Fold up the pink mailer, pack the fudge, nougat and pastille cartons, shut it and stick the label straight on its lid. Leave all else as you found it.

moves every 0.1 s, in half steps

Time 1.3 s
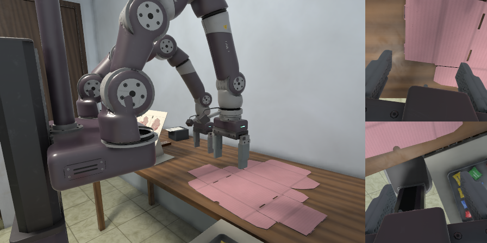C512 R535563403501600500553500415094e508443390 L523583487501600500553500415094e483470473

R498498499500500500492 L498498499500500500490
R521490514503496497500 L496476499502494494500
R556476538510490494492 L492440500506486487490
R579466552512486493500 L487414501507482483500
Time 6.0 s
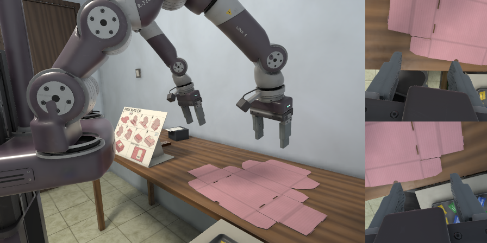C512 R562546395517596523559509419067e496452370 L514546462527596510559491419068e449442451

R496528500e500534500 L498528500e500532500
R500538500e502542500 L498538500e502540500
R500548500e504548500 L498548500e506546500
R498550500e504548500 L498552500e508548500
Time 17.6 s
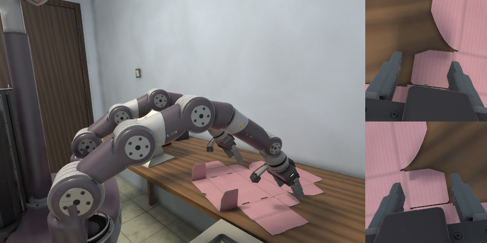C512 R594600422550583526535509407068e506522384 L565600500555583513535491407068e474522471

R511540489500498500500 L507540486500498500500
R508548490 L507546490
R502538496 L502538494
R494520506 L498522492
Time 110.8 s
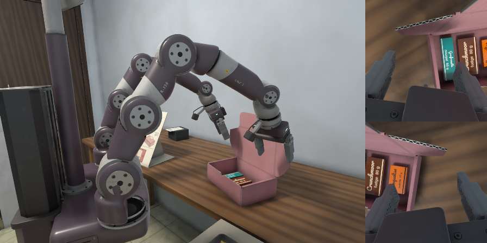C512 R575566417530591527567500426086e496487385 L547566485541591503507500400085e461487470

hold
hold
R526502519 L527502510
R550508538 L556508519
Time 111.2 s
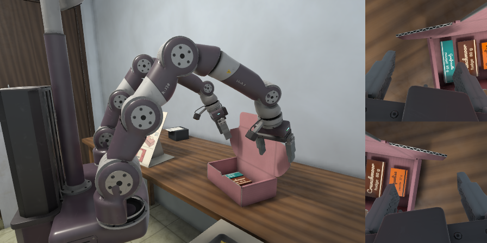C512 R579566419530591527567500426086e498488385 L551566486540591503507500400085e463488470

R552512549 L566512517
R537508548 L555508505
R512500533 L531500492
R496494518500502497500 L509496486500498497500
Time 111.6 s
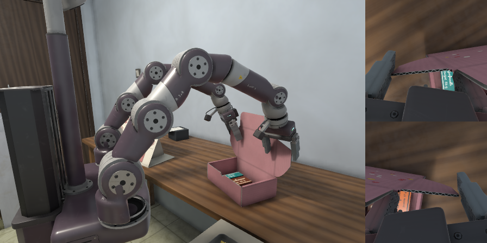C512 R585568428530591527567500425086e505494390 L561568487540592503507500400085e472495472

R489494505502516499500 L496494488500484497500
R487498499500532500500 L490496493500470500500
R484498499500538500500 L489498491500462500500
R484498499500538500497 L487498489500460500497
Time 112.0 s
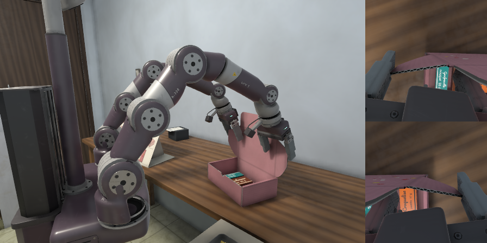C512 R583567428536591520549500413086e502492392 L559568485539591512529500404085e472494469

R484498499500540500500 L487498489502460499500
R483498500500540500494 L487498489502462499496
R477498502500536500500 L484496484499466498500
R471498504500526500488 L479496478499472498488
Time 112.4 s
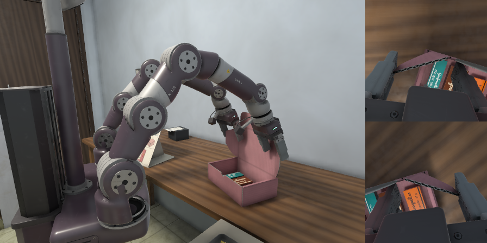C512 R580567427540591509524500403068e499490394 L557568483535591521552500415068e471493466

R459496505500504500500 L475496469500496500500
R456496504500482500469 L474498467500520500469
R470488502501472502500 L481488477500528500500
R488482501501476502500 L490482493498524501500
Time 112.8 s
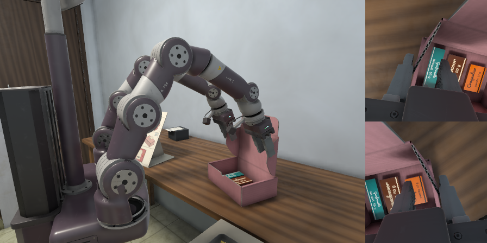C512 R573566428538591514535500406037e494487392 L552566477537591518542500409037e467490464

R498484501500486500500 L497486500
L498492501500504500500
L497496500
R496496498500500500463 L496496498500500500463
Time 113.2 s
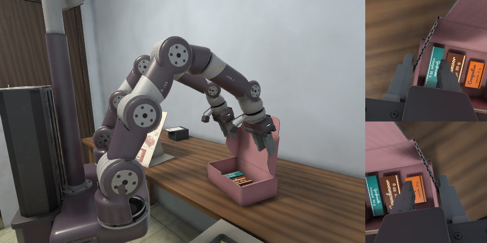C512 R573565428538591516539500408032e493487391 L552565478537591516539500408019e465489464

hold
L499498498
R498498501
hold
hold
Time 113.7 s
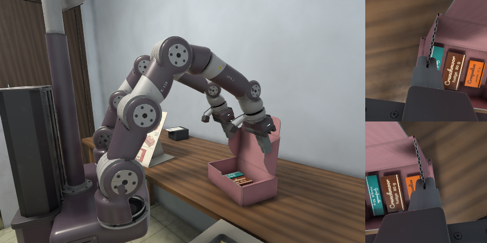C512 R573565428537591516539500408002e493487391 L552565477537592516539500408002e466489464

hold
R479510488504502495507 L479512491503500493507
R460524479505502489500 L462526481505502489500
R449534473505502489500 L449536477506500488500
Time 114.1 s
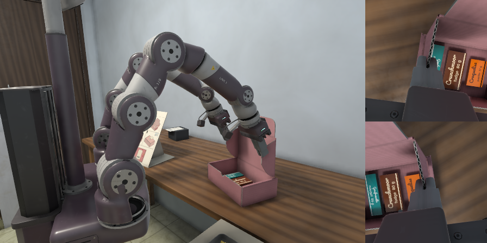C512 R568567426544588518539500408003e489485389 L548568475544588518538500408003e461487463

R452544478503502490507 L454544481506500491507
R459550480504502492500 L460550485506500491500
R466552483504502492500 L466550487504500492500
R479538488 L479536491
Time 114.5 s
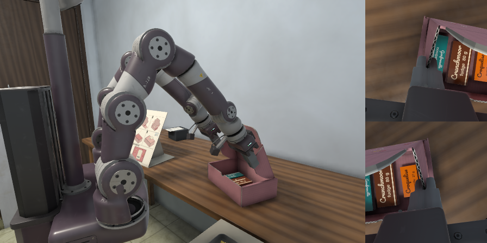C512 R560576422552583521539500408003e484483387 L540577472551583520538500407003e456486461

R492518496500502503517 L492518496501498502500
hold
R497500500
R479480491
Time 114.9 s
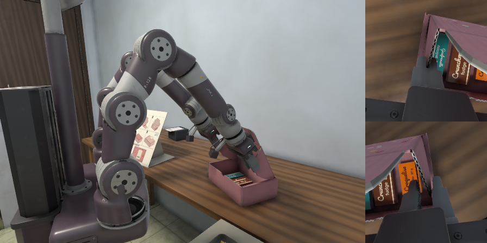C512 R559577422551584521538500408020e484484387 L540577472551583521538500408003e456486461

R456460483500500503497 L498506501
R434456476497500507500
R424462476495500513500
R445466505489500523497
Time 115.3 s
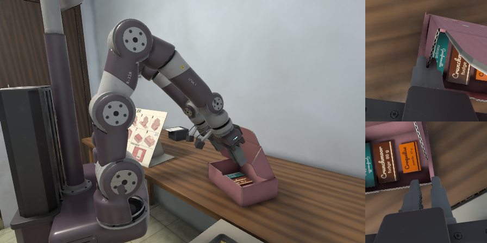C512 R546569417545587519538500408014e471479381 L540577472551583521538500408003e456486461

R475468538488500528500
R493482535492500520497
R497494517
R500498503498500501497
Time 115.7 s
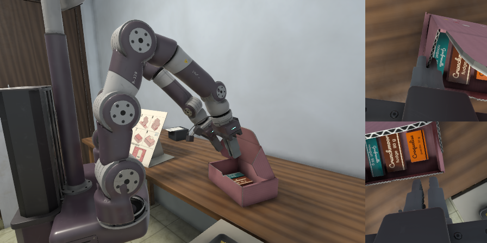C512 R544566423535593514538500407006e472479383 L540577472551583521538500407003e456486461

hold
R500498500500500500497
R502498506501500502494 L498504501500500503490
R513492535499500506500
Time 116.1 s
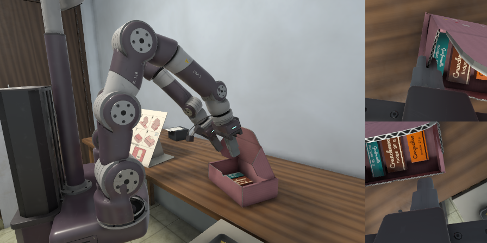C512 R545565424534593514538500407000e473479383 L540577472551584521538500407002e456486461

R529486568496500508500
R537488582495498511500
R535496576495498511500
R526512550497500507500
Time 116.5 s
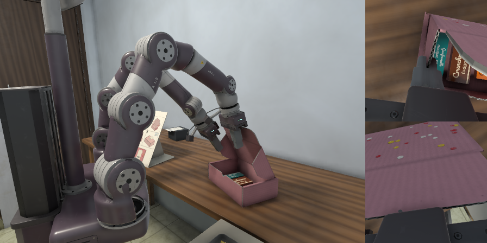C512 R552564440527596510538499408000e484484393 L540577472551584520537500407002e456486461

R519524526500500503500
R510520507
L497504500500498500518
L497504500
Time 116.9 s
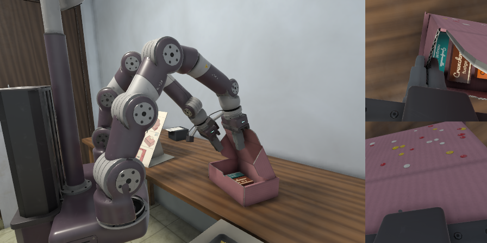C512 R554566441526596512539500408000e488486396 L539578472551583521538500408020e456486461

hold
hold
R499508498 L496496498
R488516494 L479480491
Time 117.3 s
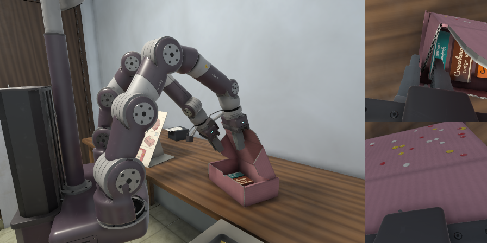C512 R554567441527596512539501408000e488486396 L539577471551584521538500408020e456486461

R479524491497502502500 L458466486500500503504
R472528488 L439474494497500507500
R472528488497500502500 L435494509494502512508
R472530488 L451508535487504512500
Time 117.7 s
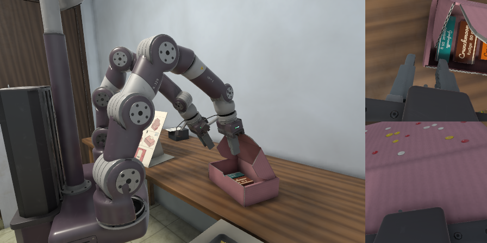C512 R548571439526596511538501408000e485485395 L527574471547587518537499407032e446482461

R475530489498500504500 L472510554481506511508
R475526489 L485508565479508508500
R475522489497500502500 L490506561482508506500
R481514491 L495502538490506503500
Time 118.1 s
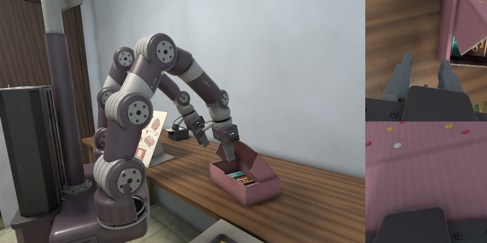C512 R543576437525596511539500408000e483484394 L524575484543590504533488406040e446481467

L498500514496502501500
R498502497
hold
hold
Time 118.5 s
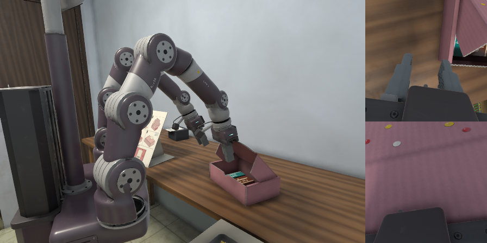C512 R543576437524596510538500408000e483484394 L524575485542591502533487406040e446482469

L499498498
hold
L500498497
hold
hold
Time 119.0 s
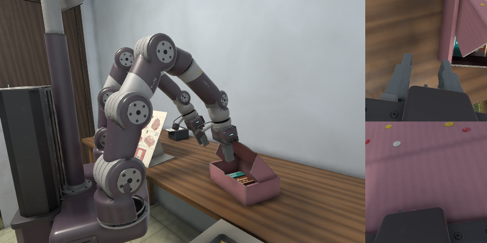C512 R543576437524596510538500408000e483484394 L524575485542590503533487406040e446482468

hold
R491516494498498501500 L526502509506514498495
R481532491498498504500 L554504520511530495489
R480540490500498503500 L566508527514536495500
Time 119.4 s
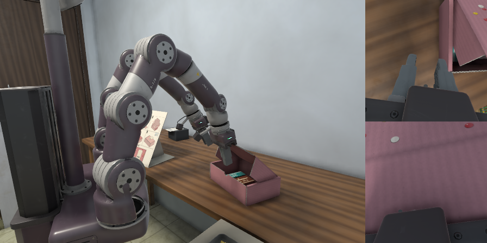C512 R541580436523597510540500408000e484485395 L531576488544590501519492402029e451483470

R480540490498498501500 L567508528514536495495
R477538489 L567506525513536493500
R477534489 L565506525513536493494
R484522492 L565506525513536493500
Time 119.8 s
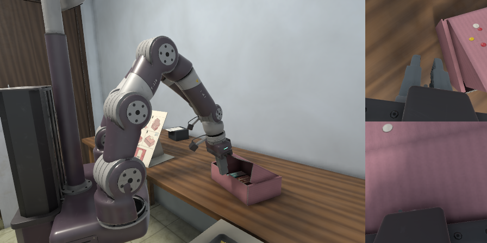C512 R537588434523597510540500408000e484486396 L546578493547588497493501400018e462489475

L565506525513536493495
L564506521513536493500
L564508513513536493496
L565510498513534493500
